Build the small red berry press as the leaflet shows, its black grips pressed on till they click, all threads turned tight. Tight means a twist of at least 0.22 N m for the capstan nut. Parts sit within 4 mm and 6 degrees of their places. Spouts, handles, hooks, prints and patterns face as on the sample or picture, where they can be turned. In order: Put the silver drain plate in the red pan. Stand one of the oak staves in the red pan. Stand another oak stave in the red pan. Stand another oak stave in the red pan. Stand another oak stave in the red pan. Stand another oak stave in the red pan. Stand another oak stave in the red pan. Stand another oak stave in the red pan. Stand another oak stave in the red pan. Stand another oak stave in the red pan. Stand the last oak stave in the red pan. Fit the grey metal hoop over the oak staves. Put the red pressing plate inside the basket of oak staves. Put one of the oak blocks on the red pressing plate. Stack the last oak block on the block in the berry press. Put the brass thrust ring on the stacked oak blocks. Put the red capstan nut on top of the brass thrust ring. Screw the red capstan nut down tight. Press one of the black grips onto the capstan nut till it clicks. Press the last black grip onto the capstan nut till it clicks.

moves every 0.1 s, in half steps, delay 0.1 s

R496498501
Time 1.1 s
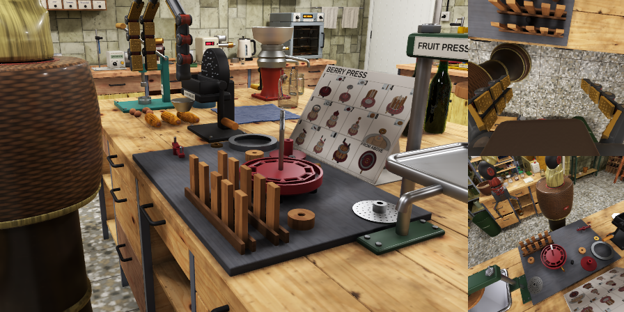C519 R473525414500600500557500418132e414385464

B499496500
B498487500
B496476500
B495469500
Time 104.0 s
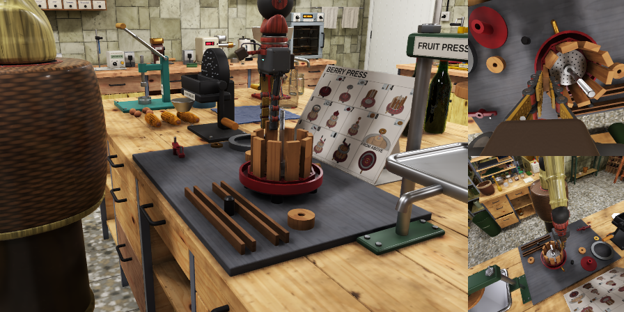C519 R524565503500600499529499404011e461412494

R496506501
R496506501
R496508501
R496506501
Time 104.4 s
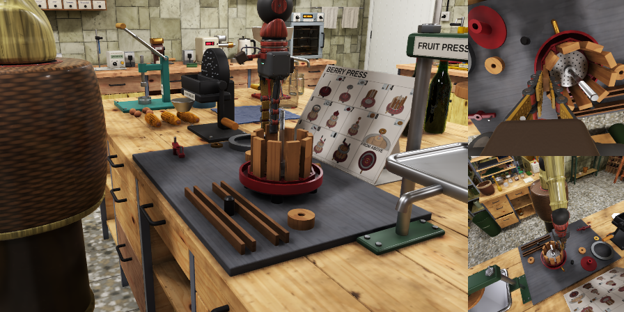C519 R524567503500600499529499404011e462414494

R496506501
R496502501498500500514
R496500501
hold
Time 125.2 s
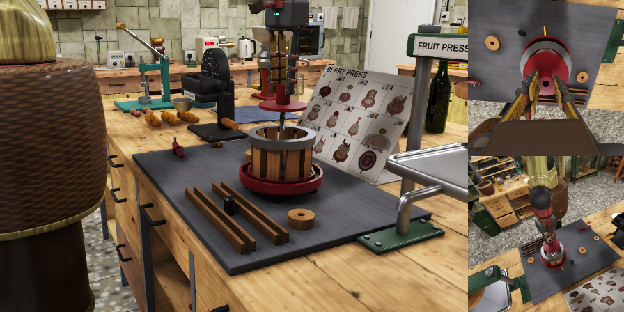C519 R529539487500600500557500418028e451399485

hold
hold
hold
hold
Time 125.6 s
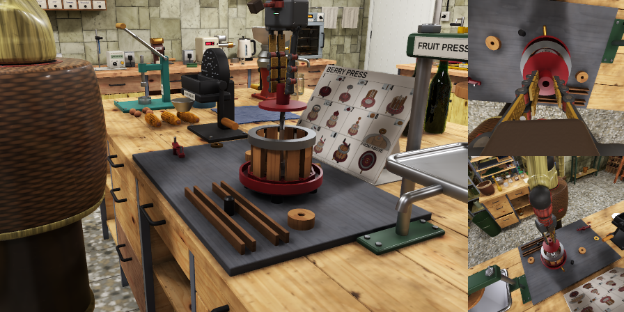C519 R529539487500600500557500418028e450399484

R496494503
R496494503
hold
hold
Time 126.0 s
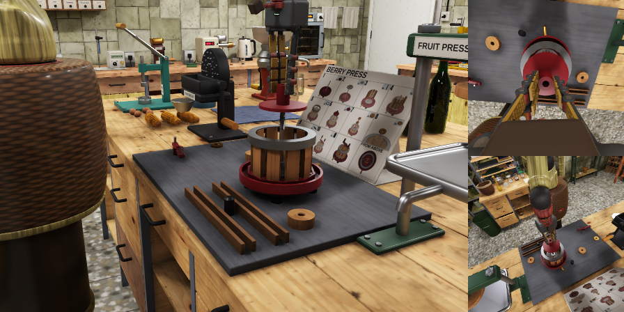C519 R529539487500600500557500418028e451399485

hold
R496496499
R496500499
R496504501
R496506501
R496504501
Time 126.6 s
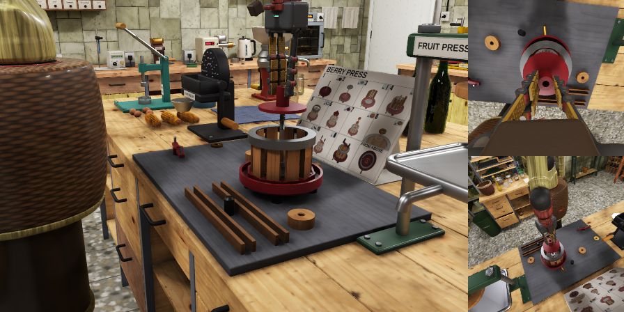C519 R529541487500600500557500418028e451400484

R496502501
hold
hold
Re515502504
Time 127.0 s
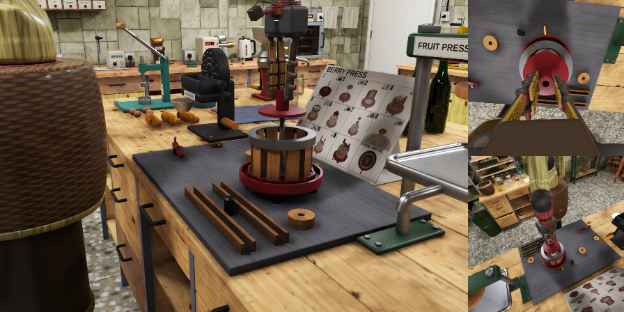C519 R529543487500600500557500418028e452401485

hold
hold
R496494501
R496502501
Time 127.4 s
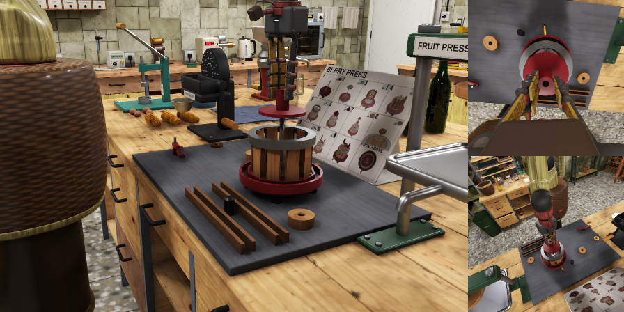C519 R529542487500600500557500418028e452401485

R496514501
R496532501
R498548500
R496560501
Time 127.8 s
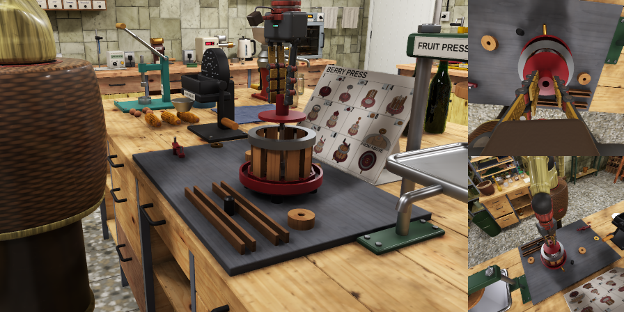C519 R529548487500600500557500418028e456404485

R496564501
R496562501
R496560501
R494554499
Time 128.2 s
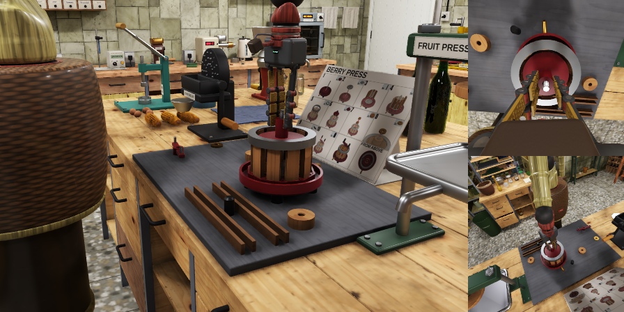C519 R529560487500600500557500418028e461411485

R496542499
R496526501
R496512501
R496506501498500500516
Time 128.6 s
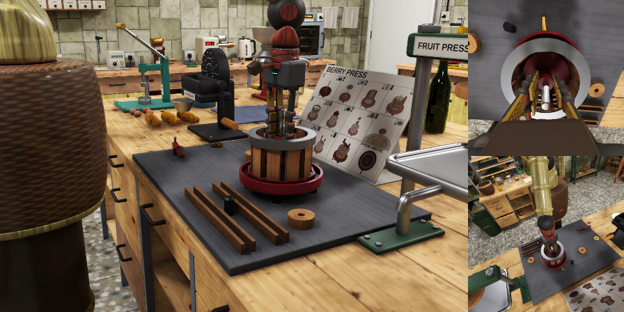C519 R529571487500600500557500418028e466417485

hold
hold
hold
hold
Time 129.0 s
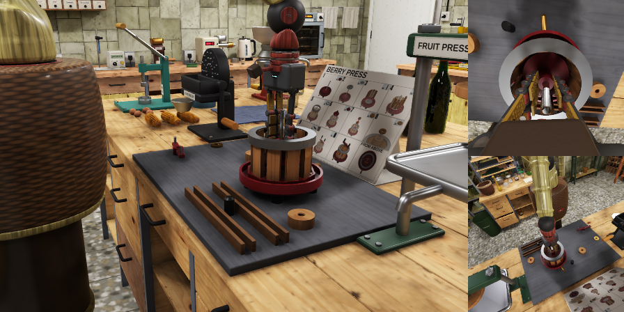C519 R529572487500600499557500417030e466418485

hold
hold
hold
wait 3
R498480500
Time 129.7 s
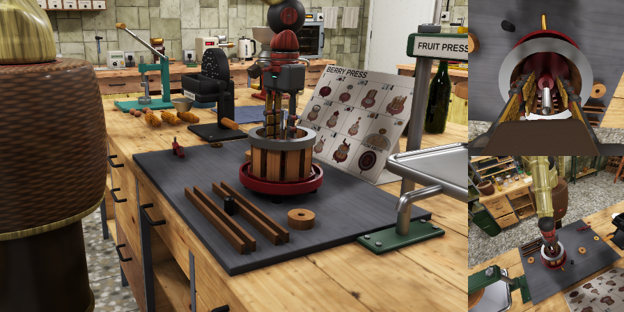C519 R529572487499600499557500418044e466419485

R498460500
R498426500
R496404501502500498500
R498388498
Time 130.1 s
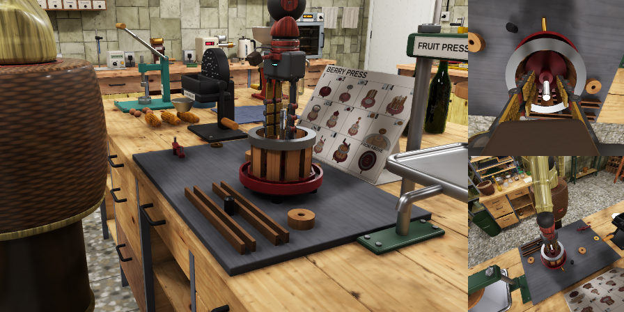C519 R529563487500600499557499418044e463414485

R496394488
R496420462
R496458432500500502524
R494504410
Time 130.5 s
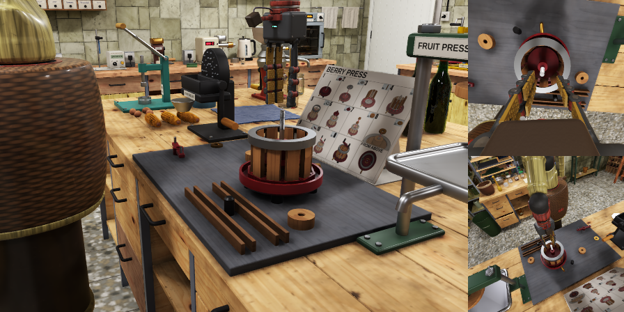C519 R528544480501600500557500418044e453401481

R497538403
R501558401
R507564400
R517564400
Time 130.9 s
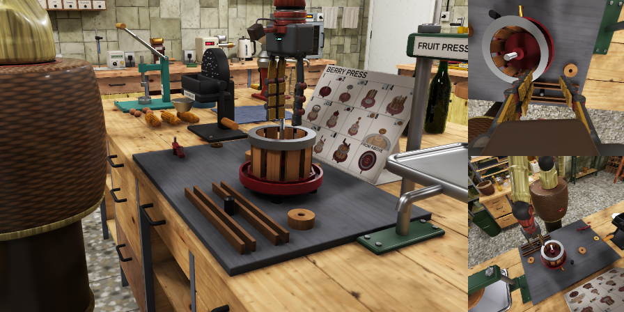C519 R529553462500600501557501418059e456406473

R524568403
R526580417
R521594436
R512604462
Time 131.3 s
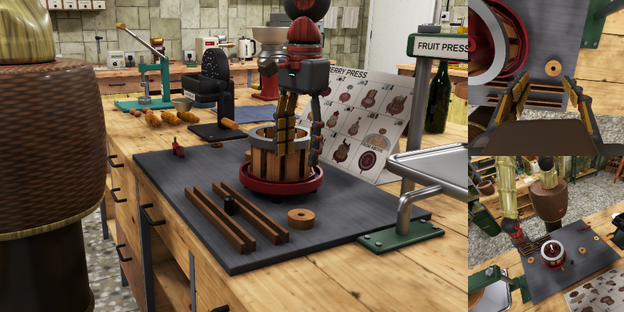C519 R534568444499600501557501418068e465418462

R505602483
R498580498
R496550503
R498520502
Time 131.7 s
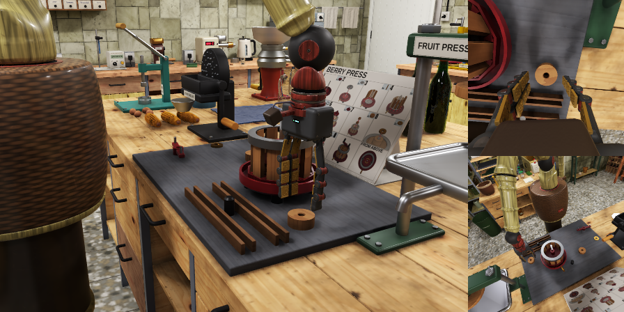C519 R535587440499600500557501418068e473434457

R496506501
hold
hold
R498504500
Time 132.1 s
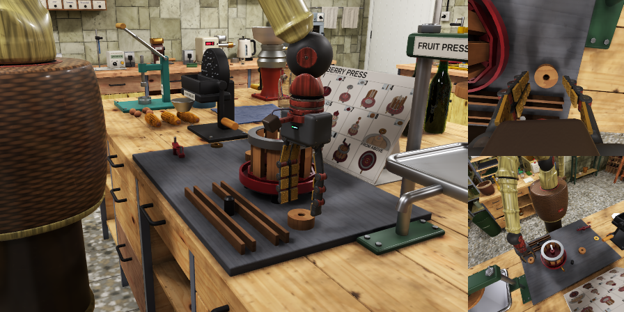C519 R535589440500600500557500418068e474436457

R498512500
R496522501
R498524500
R496522501
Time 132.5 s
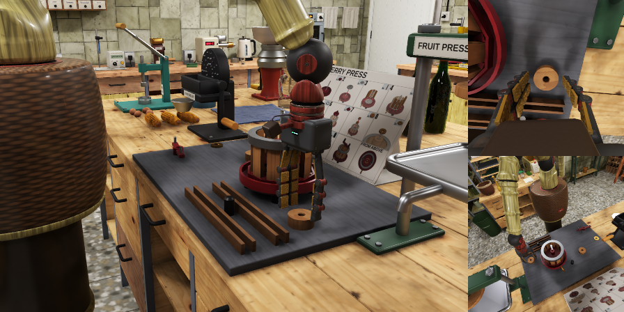C519 R535593440500600500557500418068e474438457

R498516500
R498506500
hold
hold
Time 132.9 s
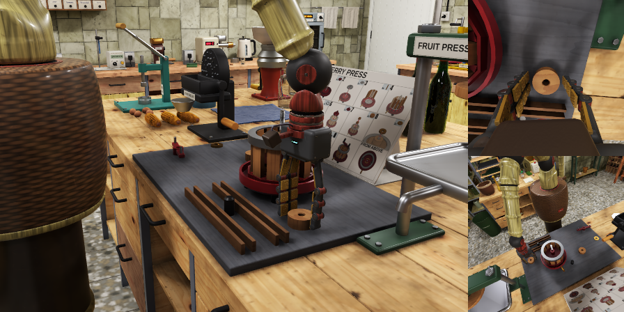C519 R535596440500600500557500418068e476441457

R496496501500500500460
R496498501500500500460
R498498500500500500460
R498496500
hold
R496496501500500500460
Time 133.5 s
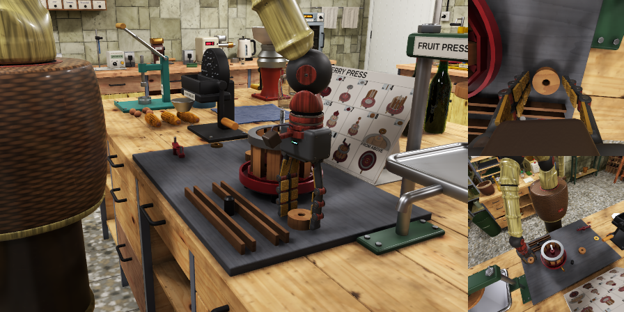C519 R535596440500600500557500418065e476442457

R496496501500500500460
R498496500500500500490
R498496500500500500490
R498496500500500498490
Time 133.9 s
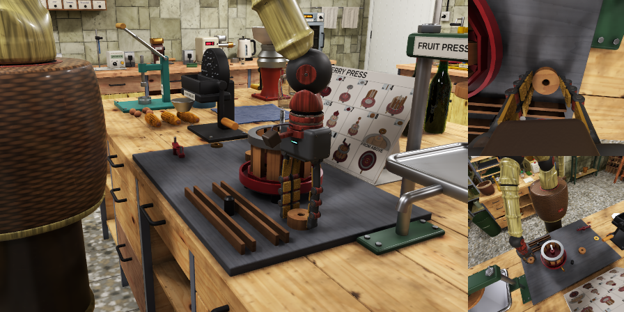C519 R535596440500600500557500418052e476442457

hold
hold
hold
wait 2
R498480500
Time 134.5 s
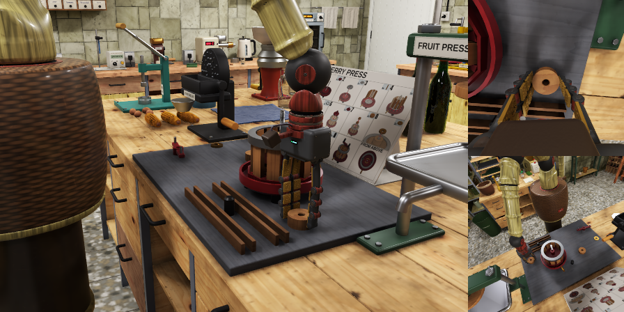C519 R535596440500600500557500418052e476441457

R498458500500500500500
R498420502
R495392509
R495374523
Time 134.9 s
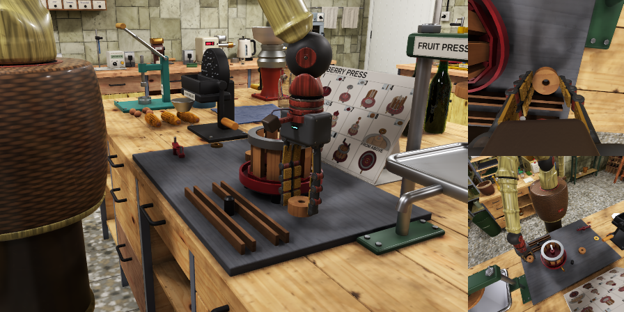C519 R535586441501600500557499418052e473436457

R490376542
R489384562
R488394581
R486406595
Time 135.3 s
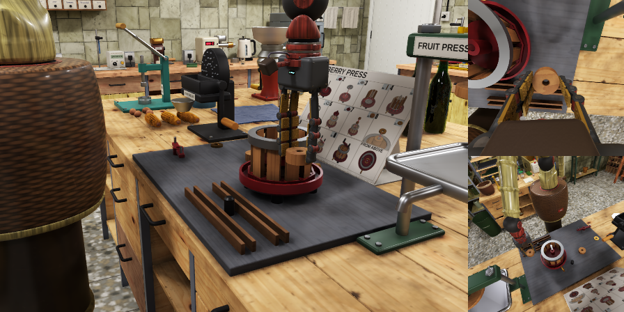C519 R534563450501600500557499418052e464417464

R484416604
R482420608
R482426608
R483448602
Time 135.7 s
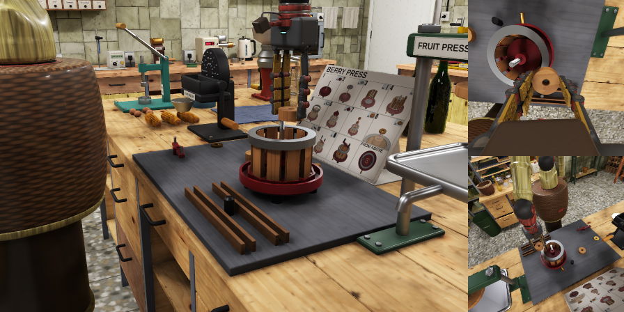C519 R531544473501600499557499418052e454402478

R484478592
R490508564
R493522533
R496520511
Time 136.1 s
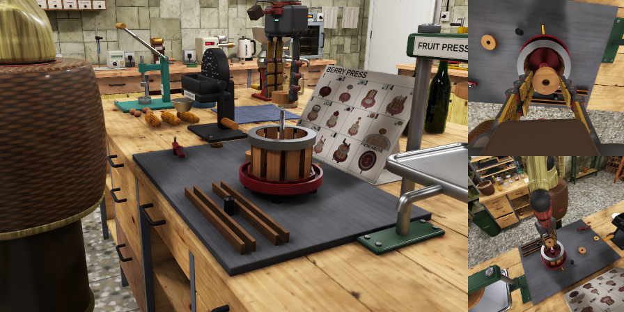C519 R529544487500600499557499418052e453402484

hold
hold
hold
hold
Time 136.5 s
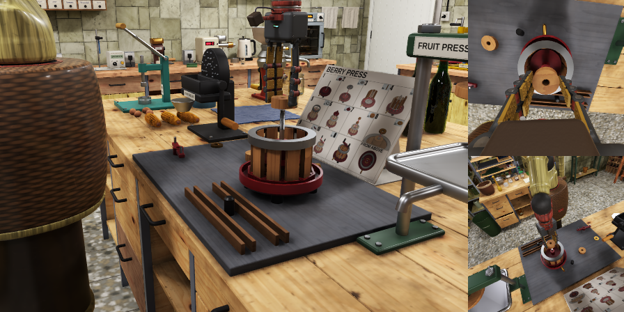C519 R529545487500600500557500418052e453402484

hold
hold
R498500500
R496502501
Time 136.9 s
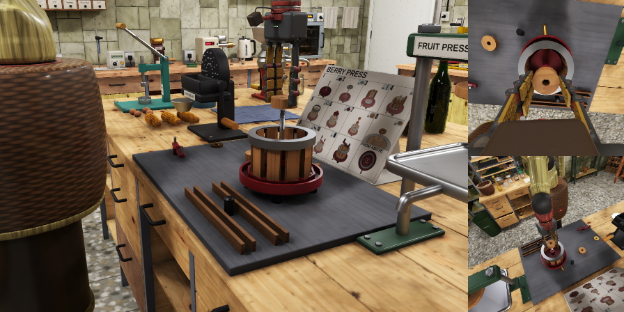C519 R529545487500600500557500418052e453402485

R496504501
R496504501
R496506501
R496506501
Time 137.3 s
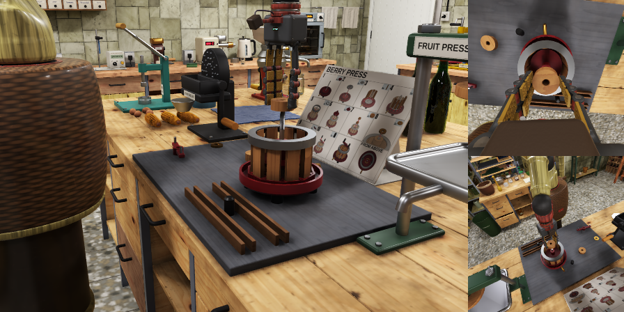C519 R529547487500600500557500418052e454403485

R498504500
R496504501
hold
hold
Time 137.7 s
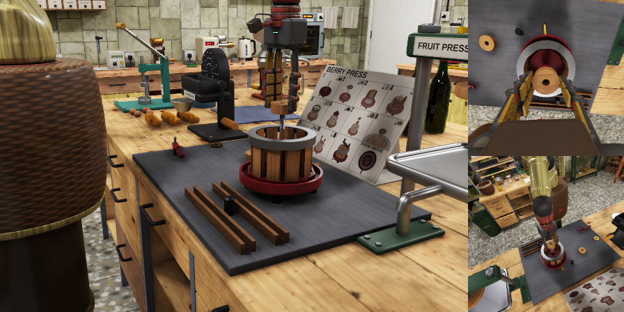C519 R529549487500600500557500418052e455404485

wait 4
Re510498500
R496494499
hold
hold
